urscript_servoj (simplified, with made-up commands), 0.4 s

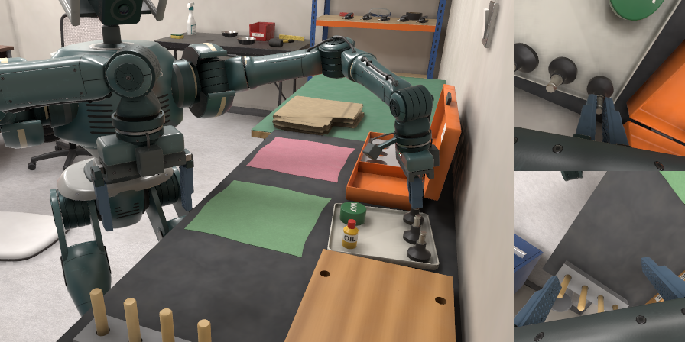R joints 109 24 -92 87 -73 96 -116, 474 -78 161, 0 0 -100, 0 100 0, 110. L joints 114 60 -121 80 92 -80 74, 524 461 60, 11 17 -98, -83 55 1, 10. Torso joints 262. Base. Camera 1051 -230 494, -78 46 -42, 50 86 1
right: servoj([1.9001, 0.4175, -1.6072, 1.5208, -1.2737, 1.6821, -2.0269])
right: rq_move(0)
left: servoj([1.9940, 1.0452, -2.1092, 1.3935, 1.6120, -1.3934, 1.2895])
left: rq_move(233)
set_torso([0.262])
set_base([0.000, 0.000, 0.0000])

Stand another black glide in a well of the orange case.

right: servoj([1.9011, 0.4155, -1.6071, 1.5206, -1.2735, 1.6828, -2.0252])
left: servoj([2.1274, 1.1348, -2.0477, 1.4404, 1.6027, -1.5676, 1.2086])
left: rq_move(237)
